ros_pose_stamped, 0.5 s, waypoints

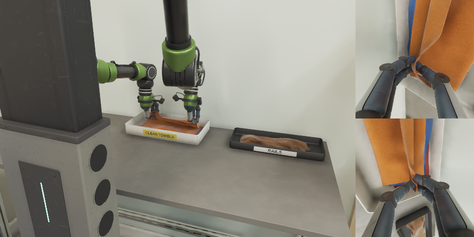R 565 -117 71, 38 0 -92, 92 0 38, 0, tips 0 -5 146, 12 6 148, -12 4 147. L 593 99 54, 54 0 -84, -84 0 -54, 0, tips 0 4 146, 12 -5 147, -12 -6 148. Base. Camera -596 -514 566, 86 35 -37, 38 -93 0
right_pose: {position: {x: 0.5649, y: -0.1170, z: 0.0713}, orientation: {x: 0.694, y: 0.693, z: 0.137, w: 0.139}}
right_gripper: {position: 0.0000}
right_thumb: {thumb_x: 0.0000, thumb_y: -0.0055, thumb_z: 0.1460}
right_index: {index_x: 0.0115, index_y: 0.0057, index_z: 0.1480}
right_middle: {middle_x: -0.0115, middle_y: 0.0040, middle_z: 0.1471}
left_pose: {position: {x: 0.5934, y: 0.0991, z: 0.0540}, orientation: {x: -0.678, y: 0.678, z: -0.200, w: 0.201}}
left_gripper: {position: 0.0000}
left_thumb: {thumb_x: 0.0000, thumb_y: 0.0042, thumb_z: 0.1458}
left_index: {index_x: 0.0115, index_y: -0.0053, index_z: 0.1469}
left_middle: {middle_x: -0.0115, middle_y: -0.0057, middle_z: 0.1477}
base: {forward: 0.0000, left: 0.0000, turn_left: 0.000}

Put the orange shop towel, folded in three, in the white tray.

right_pose: {position: {x: 0.5343, y: -0.1166, z: 0.0548}, orientation: {x: 0.701, y: 0.701, z: 0.091, w: 0.092}}
right_thumb: {thumb_x: 0.0000, thumb_y: 0.0122, thumb_z: 0.1367}
right_index: {index_x: 0.0115, index_y: -0.0098, index_z: 0.1403}
right_middle: {middle_x: -0.0115, middle_y: -0.0088, middle_z: 0.1404}
left_pose: {position: {x: 0.5798, y: 0.0996, z: 0.0501}, orientation: {x: -0.676, y: 0.676, z: -0.205, w: 0.209}}
left_thumb: {thumb_x: 0.0000, thumb_y: -0.0131, thumb_z: 0.1370}
left_index: {index_x: 0.0115, index_y: 0.0077, index_z: 0.1406}
left_middle: {middle_x: -0.0115, middle_y: 0.0100, middle_z: 0.1404}
base: {forward: -0.0001, left: 0.0000, turn_left: 0.000}
